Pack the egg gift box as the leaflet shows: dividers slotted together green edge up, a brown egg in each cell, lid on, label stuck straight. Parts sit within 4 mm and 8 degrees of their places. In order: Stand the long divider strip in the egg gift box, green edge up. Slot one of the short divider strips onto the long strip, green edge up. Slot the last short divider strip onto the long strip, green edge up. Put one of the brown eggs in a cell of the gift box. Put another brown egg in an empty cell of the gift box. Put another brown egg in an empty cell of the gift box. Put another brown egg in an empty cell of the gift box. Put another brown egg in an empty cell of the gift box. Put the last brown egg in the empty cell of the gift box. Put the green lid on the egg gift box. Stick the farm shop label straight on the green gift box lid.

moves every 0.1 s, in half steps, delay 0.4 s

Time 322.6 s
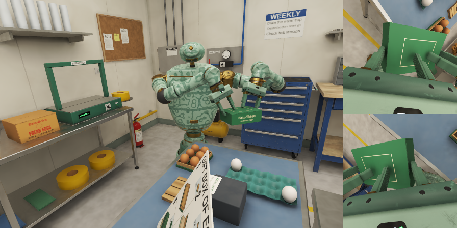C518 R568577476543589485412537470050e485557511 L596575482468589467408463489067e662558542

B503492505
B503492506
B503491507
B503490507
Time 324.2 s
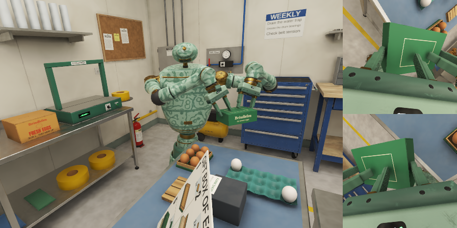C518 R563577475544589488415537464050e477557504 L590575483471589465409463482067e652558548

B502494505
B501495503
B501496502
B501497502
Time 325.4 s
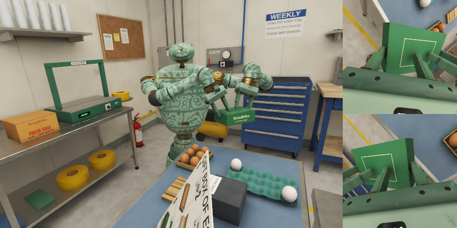C518 R561577474544589490416537461050e474557500 L587575483472589464409463479067e648558550

B502492506
B503492506
B503491506
B504490507
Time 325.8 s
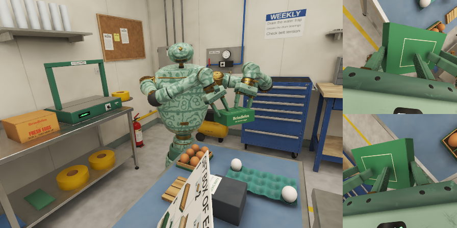C518 R560577474544589490416537460050e473557499 L586575483472589464410463478067e646558550

B504490508
B503490508
B503490507
B503490507
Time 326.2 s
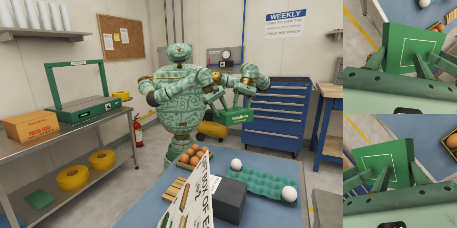C518 R559577473545589491417537459050e471557497 L585575483473589464410463477067e643558552

B503490507
B503491507
B503492506
B503493505
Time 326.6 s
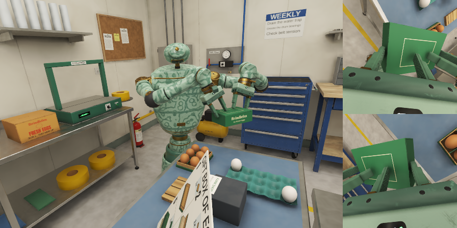C518 R557577473545589492418537457050e469557494 L583575483474589463411463475067e640558553

B502494505
B502495504
B502496503
B501497502
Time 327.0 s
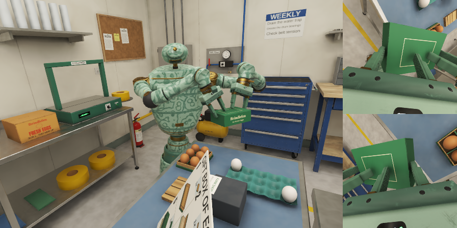C518 R556577472545589493419537455050e467557492 L581575483475589462411463473067e637558554

hold
hold
B500499501
B501497502
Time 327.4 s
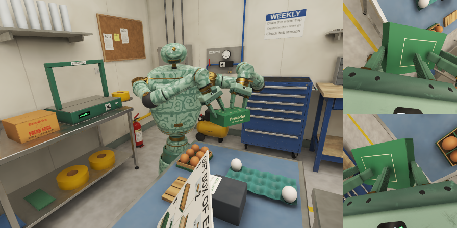C518 R555577472545589493419537454050e467557491 L581575483475589462411463472067e636558554

B501496503
B502495503
B502495504
B502494505
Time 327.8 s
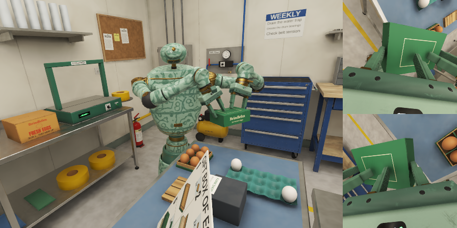C518 R555577472545589493419537454050e467557491 L581575483475589462411463472067e635558555

B502492505
B503491506
B503491507
B503491507
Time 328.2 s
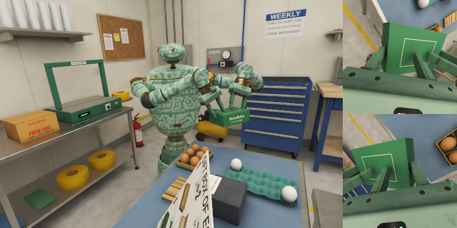C518 R554577471545589494420537454050e466557490 L580575483475589462412463471067e634558555

B504490507
B504490508
B503490508
B503490507
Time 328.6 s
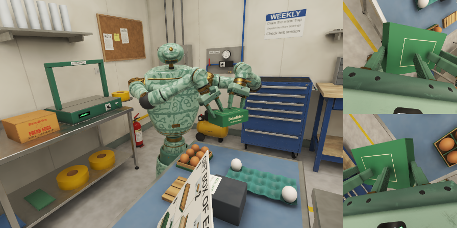C518 R553577471545589495421537452050e464557488 L578575483476589462412463469067e631558556

B504490507
B504490507
B503490507
B503491507
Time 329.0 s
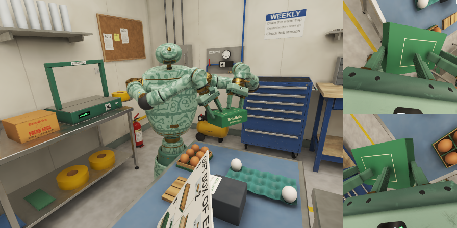C518 R552577470545589496422537450050e462557485 L577575483477589461413463467067e628558557

B503492506
B502493505
B502494504
B502495504
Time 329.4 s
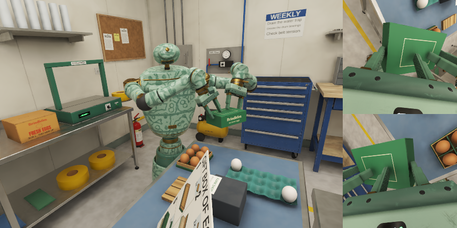C518 R550577469545589497423537449050e460557482 L575575483478589461414463465067e624558558

B501496503
B501497502
hold
hold
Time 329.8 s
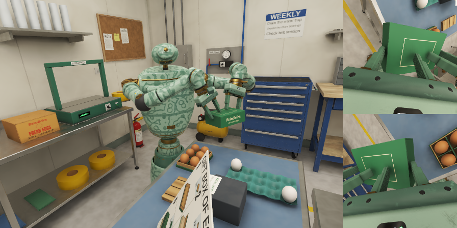C518 R549577469545589497424537447050e459557480 L573575483478589460414463464067e622558558

B500499501
B500498502
B501496503
B502495503
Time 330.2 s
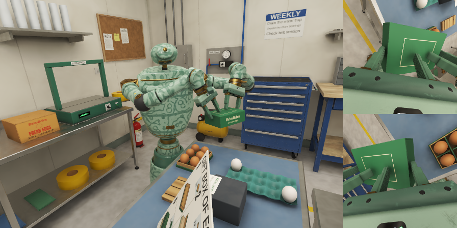C518 R549577469545589498424537447050e459557479 L573575482479589460414463464067e621558559

B502494504
B502494505
B503493506
B503491506
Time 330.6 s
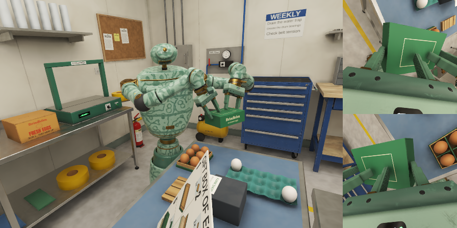C518 R548577469545589498424537447050e458557479 L573575483479589460415463463067e620558559

B503490507
B503490507
B503490507
B503490507
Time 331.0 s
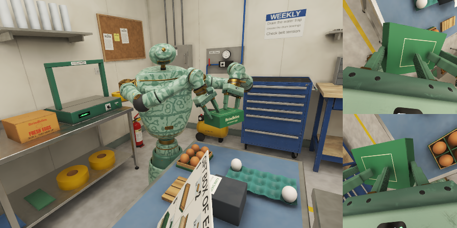C518 R548577468545589498425537446050e458557477 L572575482479589460415463462067e618558559

B504490508
B504490508
B503490507
B503491506
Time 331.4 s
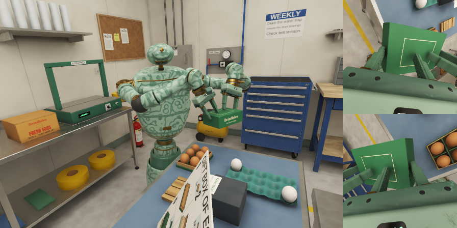C518 R546577467545589499426537444050e455557474 L570575482480589459416463460067e614558560

B503492506
B503492506
B502493505
B502494504
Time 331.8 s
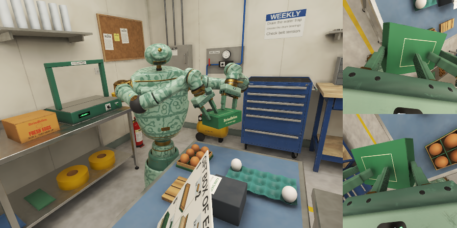C518 R545577466545589501427537442050e454557471 L568575482481589459417463458067e611558561

B502495504
B501496503
hold
hold
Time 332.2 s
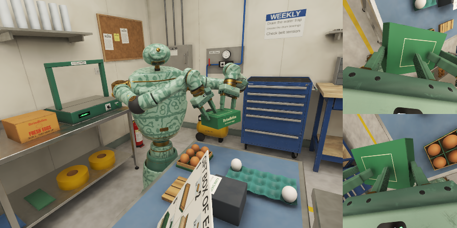C518 R544577466546589501428537441050e453557469 L567575481482589459418463457067e608558561

B501499501
B502496503
B502494505
B502492506
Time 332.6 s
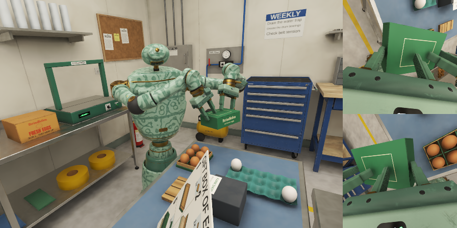C518 R543577465546589502429537441050e453557469 L566575481482589458418463457067e608558561

B503492506
B503492506
B502493505
hold
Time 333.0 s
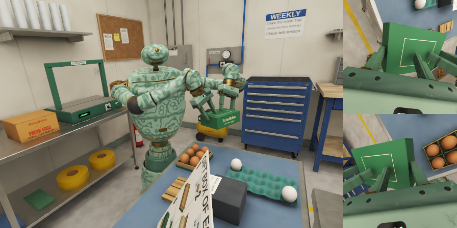C518 R543577465545589502429537440050e452557467 L566575481483589458418463456067e606558562

B501499501
hold
hold
hold
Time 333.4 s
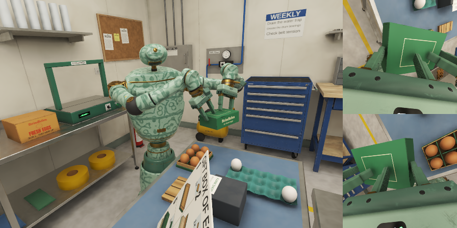C518 R542577464545589503430537439050e451557465 L565575481483589458419463454067e604558562

L493496500
hold
hold
hold
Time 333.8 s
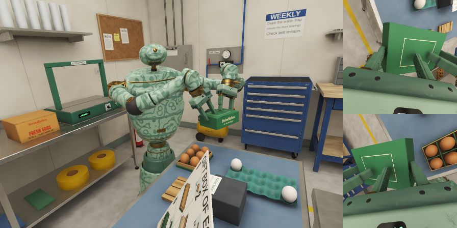C518 R542577464545589503430537439050e451557465 L565575481483589458419463454067e604558562

R493498500501496498503 L480496495499498502500
R482496494501494498507 L463498487499494502500
R464496483501490498500 L442500480499490502500
R448498474501484498504 L427502475499488502500
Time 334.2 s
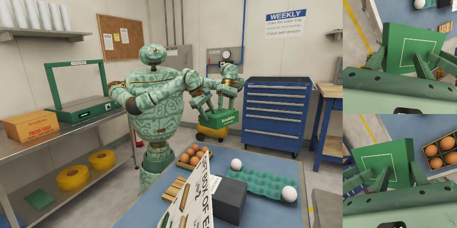C518 R542577464545589503430537439050e451557465 L564575481483589458419463454067e604558562

R438504468503482499500 L413506469499486502500
R431512464503480499503 L408512466499484502500
R427518461503480499500 L406518467499482502500
R427526461503480499500 L406524467498482503500
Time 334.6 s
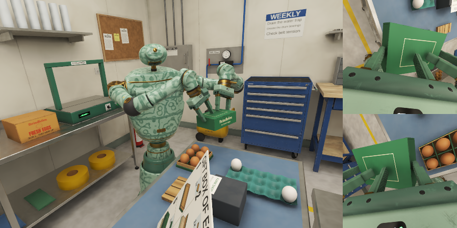C518 R536576461545589505434537435063e445558462 L557575478486589457422463450067e602558552

R430530461501480498500 L410532467498484503500
R434536466501482498500 L415538470499484502500
R441538470503484499500 L423538473499486502500
R446538473503484499500 L429536474499488502500e447522440
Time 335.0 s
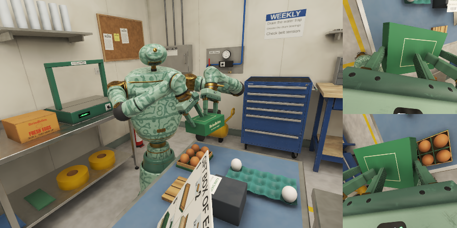C518 R523579453544589510441537428067e436562459 L541578472491589456428463441067e597559538

R458532480503488499500 L446530482497490501500
R474520489501492498500 L463522487497492501500
R488510497 L479510492
hold
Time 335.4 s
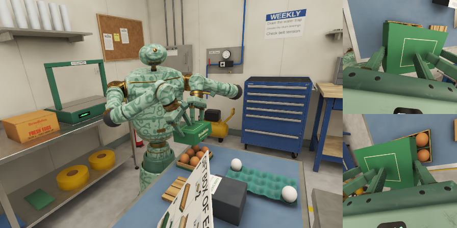C518 R509587445542589515451537421067e424568457 L524586465496589455436463433067e588560521

hold
hold
R505498503505500503500 L502498497500504504500
R507498500506502506500 L507498492502504508500
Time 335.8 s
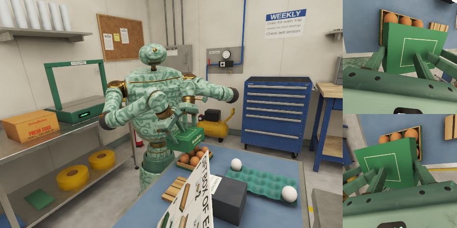C518 R502592441541589518456537418067e419571457 L516591462499589455440463429067e581563515

R510498499508504507500 L511498490504504512500
R510498499506504506500 L508500491504504509500
R506498501504502505500 L504498493501504505500
R504498505
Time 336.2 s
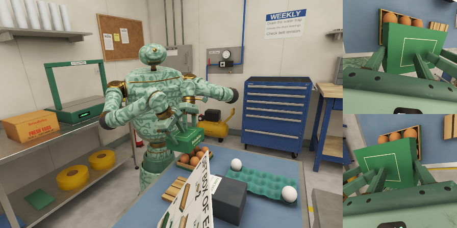C518 R502592440540590519455537419066e420571457 L517591462497589455440462429067e581563515

hold
hold
R512500500503500499500 L506502494500500504500
R523504493502500504500 L518508490500500507500
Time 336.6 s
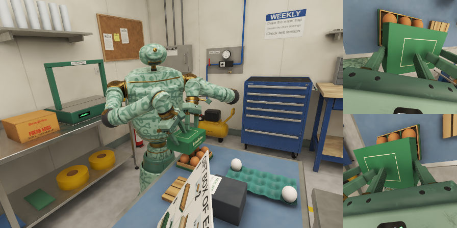C518 R504592439536591521451537421066e423568457 L518591461491590458440462430067e583565517

R535508488500498507500 L528514484498500511500
R541510485500498507500 L535518481498498511500
R538518488500498507500 L535524481498498511500
R529526490500500507500 L528530484498500508500
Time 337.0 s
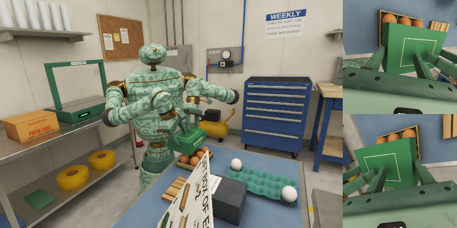C518 R505592438534592521450537421066e426566457 L520592460490590459441461429067e583566519

R517530494 L515532490499500506500
R508530498500500500500 L505530496
R502526501 L500526500
R501520503 L499520502
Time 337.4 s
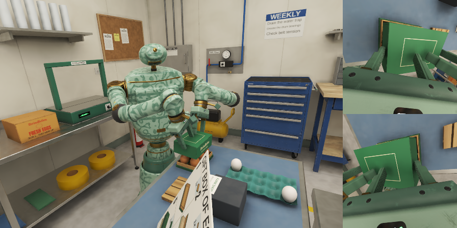C518 R512596435529593522449534421066e436563459 L527596456485590458444457429067e586571523

R501516503 L499516502
R501512503 L497514501
R498508503 L498510499
R496506502 L496504500
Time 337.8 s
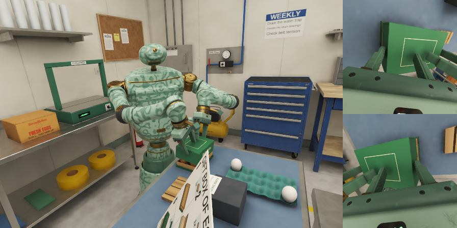C518 R513602434528594522449533421066e439566461 L528603456483589458445456429067e586576527

R495504501 L493502500
R495502501501500498500 L491500499498500499500
R493504500501500494500 L489502498499500495500
R490506501501500491500 L489502498498502492500
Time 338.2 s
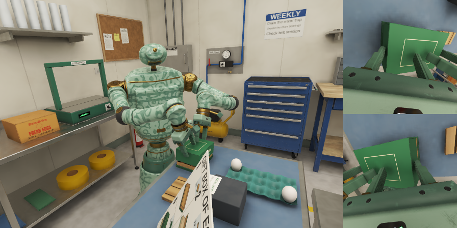C518 R513605434528594521449533421066e439567461 L528605456483589458445456429067e586578527

R490508501500500488500 L489504498499502490500
R493510503500500488500 L491504499499500490500
R496510502501500491500 L493506500500500493500
R499510502 L495508501499502495500
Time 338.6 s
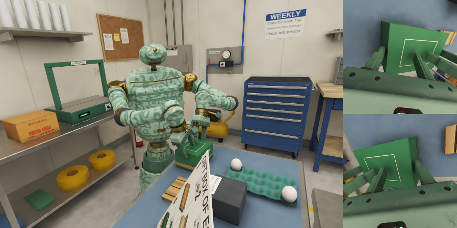C518 R512606434530593522450535421066e437569461 L527606456486590458444458429067e585578526

R501510503 L497510501
R502510504501500498500 L497510501500500500500
R502510504 L497508501
R502508504 L497508501
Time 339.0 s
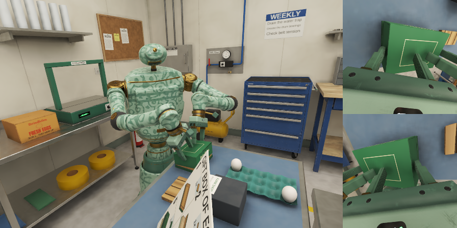C518 R510608434536591521452538421066e432574461 L525607456492590458441461429067e583577523

hold
hold
hold
hold
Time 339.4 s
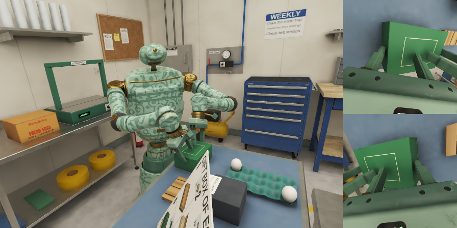C518 R510610434537591521452538421066e432575461 L525609456492590458441462429067e583578524

R494494499 L502488508
R488482493 L506474517e512492507
R480462486 L508448518496500502500
R473448484 L506428506494500506500
R454454472 L504428463490500513500
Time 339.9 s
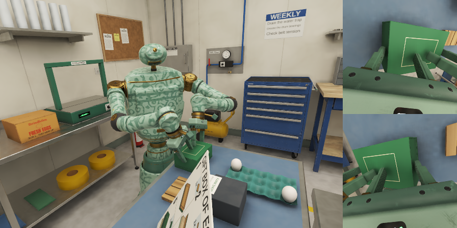C518 R510610434537591521452538421066e431575461 L525609456492590458441462429067e583578524

R436468459 L497442419485502521466
R426484449 L496460390480502525500
R423492445 L496474381476500528500
R431498452 L496484381476500528500
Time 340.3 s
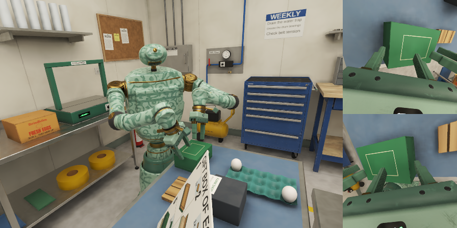C518 R507604431537590522452538421066e429572459 L526600458490589456441459430066e586574525

R444498462 L498490382475500527500
R456500472 L497492380475500527500
R470500480 L497494384475500527500
R485498491 L498494394476500525500
